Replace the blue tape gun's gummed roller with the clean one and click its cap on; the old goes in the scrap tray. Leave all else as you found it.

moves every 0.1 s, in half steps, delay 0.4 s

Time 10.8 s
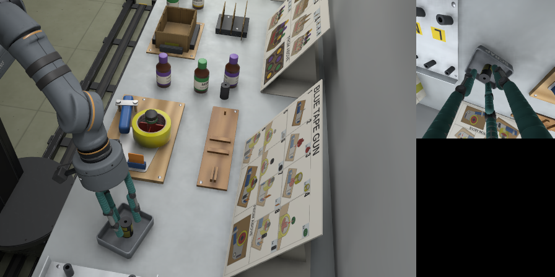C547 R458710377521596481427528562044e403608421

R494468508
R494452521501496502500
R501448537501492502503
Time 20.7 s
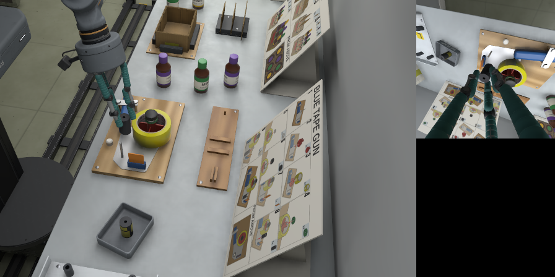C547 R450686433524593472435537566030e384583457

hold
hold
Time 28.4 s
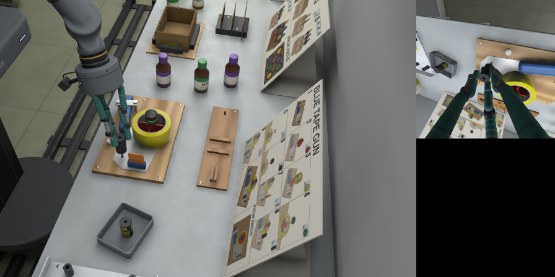C547 R447702431521593471436536568030e394588456

R500508500
R500502500
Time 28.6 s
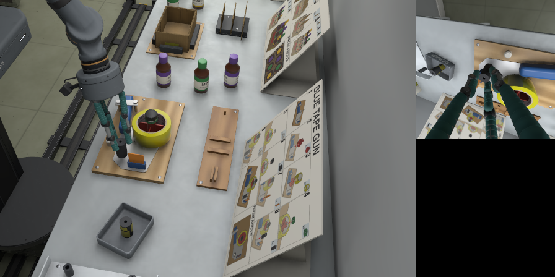C547 R447706431521593471436536568030e396590455

hold
hold
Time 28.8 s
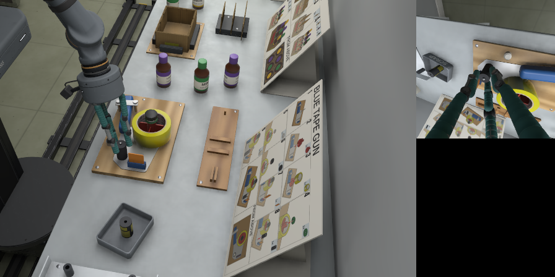C547 R447707431521593471436536568030e397590455

hold
hold
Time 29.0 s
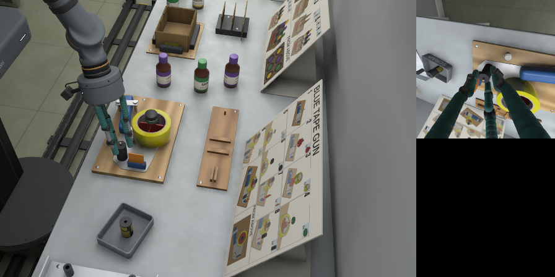C547 R447707431521593471436536568044e397591455

hold
R497486505
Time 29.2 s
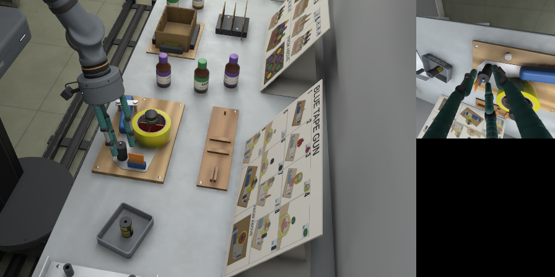C547 R447707431521593471436536568044e397591455

R492472509501500502500
R485462513507496508500
R479460521515490514488
R471472534521486519500
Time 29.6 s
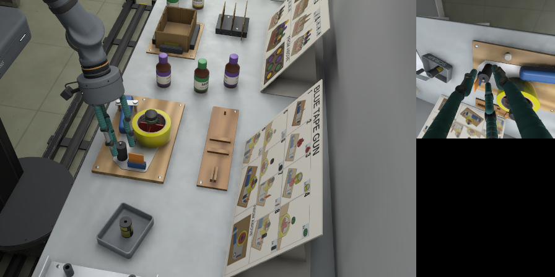C547 R447706431521593471435536568044e397590455

R463492543524484522500
R470516537524484522500
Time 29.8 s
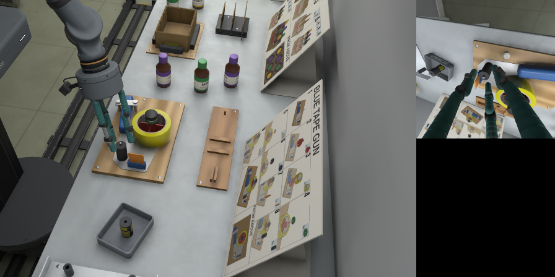C547 R445702433519594473434533567044e394587456

R480534523522486518500
R489536512517490514500
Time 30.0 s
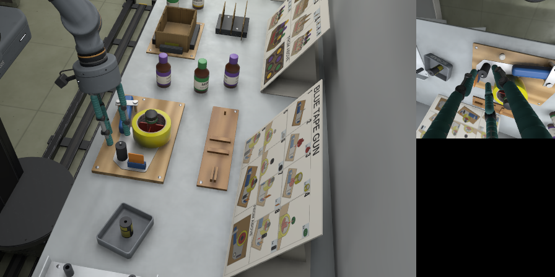C547 R443699436514597480429524566040e390585456

R495528504511494509500
R499516503508496504500
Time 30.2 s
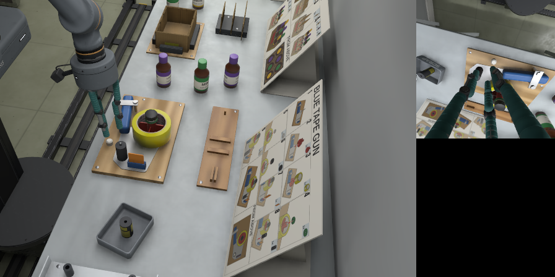C547 R439700440508599489424513563032e391586454

R500508500
R499504498
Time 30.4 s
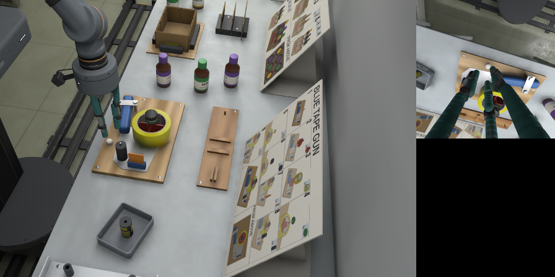C547 R438704442502600496421504561032e395588452

R500502500501500502500
hold
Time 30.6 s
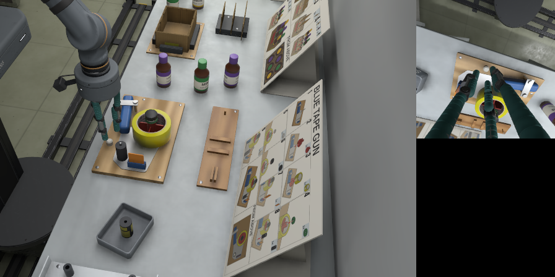C547 R438706442500600499420501560032e397590451

R500500500500500500500
hold
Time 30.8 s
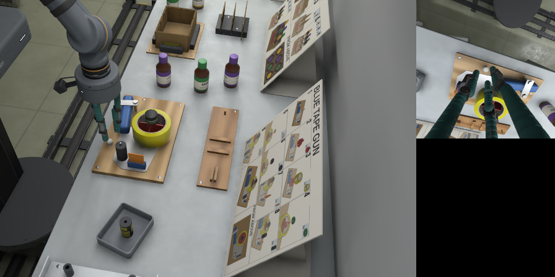C547 R438706442501600500420501559032e397590451

hold
hold
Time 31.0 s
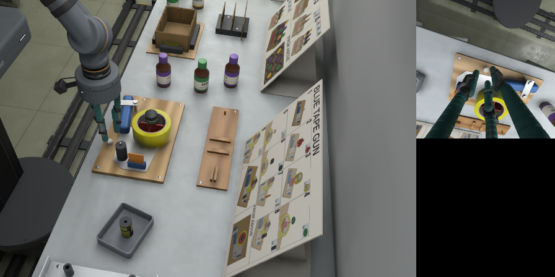C547 R438706442500600500420500559032e398590451

R500514500
R499528498
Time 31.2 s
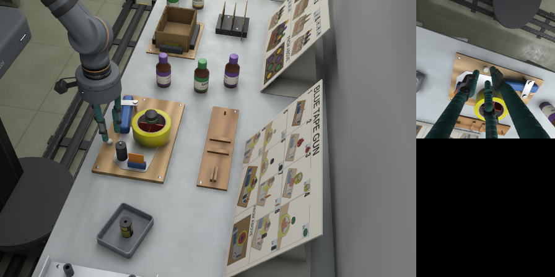C547 R437706442500600500420500559032e397590451

R499538498
R499540498500500500468
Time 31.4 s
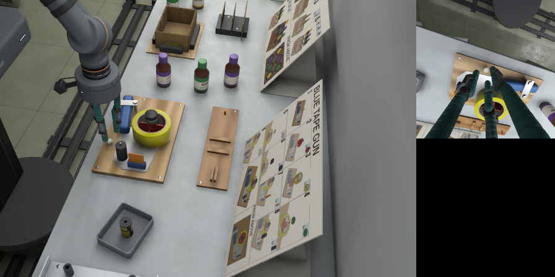C547 R437706442500600500420500559032e397590451

R500530500
R500518500
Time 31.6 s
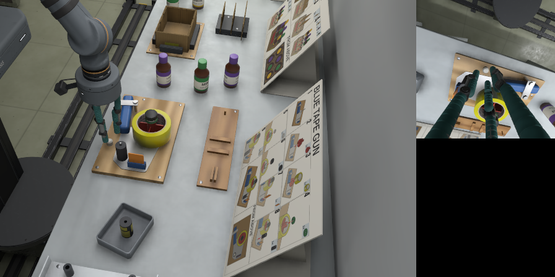C547 R437709442500600500420500559032e399591450

hold
hold
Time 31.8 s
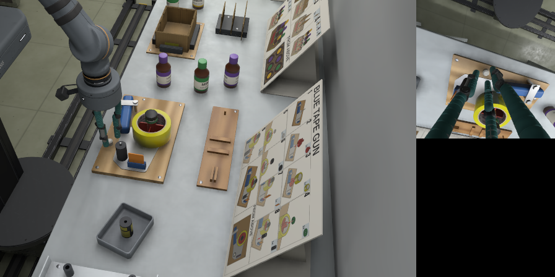C547 R437714442500600500420500559032e402593449

hold
R500486500
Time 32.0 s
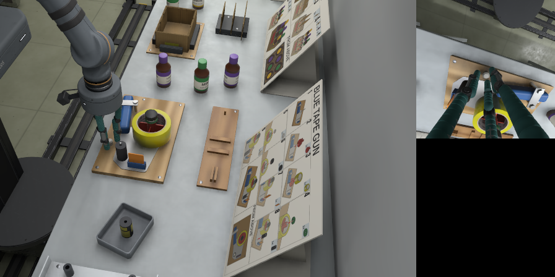C547 R437716442500600500420500559020e403595449

R498468501
R500444500
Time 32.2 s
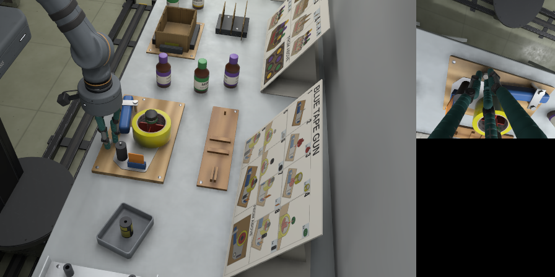C547 R437716442500600500420500559017e403595449

R502424499
R506420494
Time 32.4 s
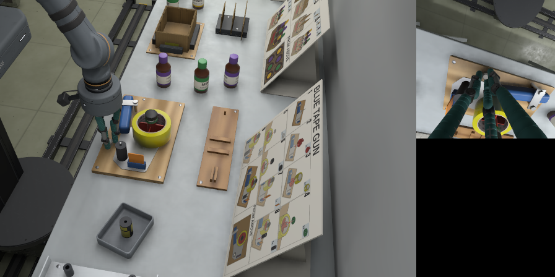C547 R437715442500600500420500559017e403594449

R517430486
R535456470
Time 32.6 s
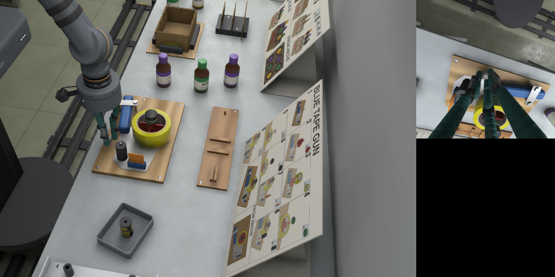C547 R437709442500600500420500559017e399591450

R547480456
R544496459
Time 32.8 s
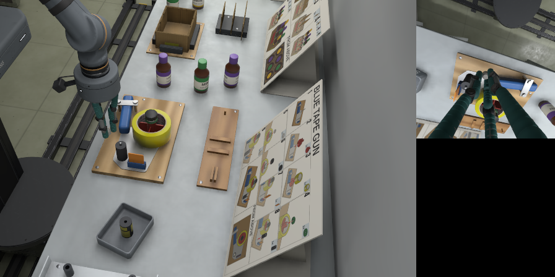C547 R438700441501600500420501559017e394588451

R532502469
R519502481
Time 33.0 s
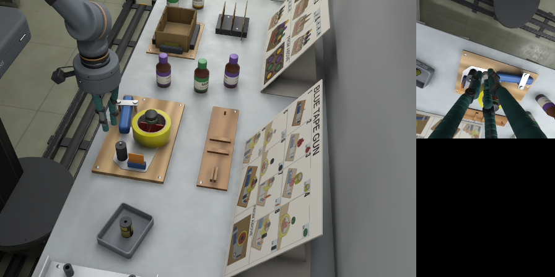C547 R441695438500600500420500559017e394588450

R510500493
R505500496
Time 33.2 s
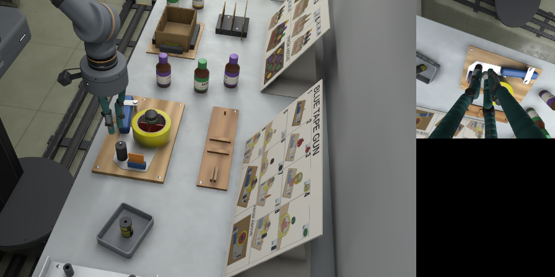C547 R446694434499600501420499560017e398590448

hold
hold
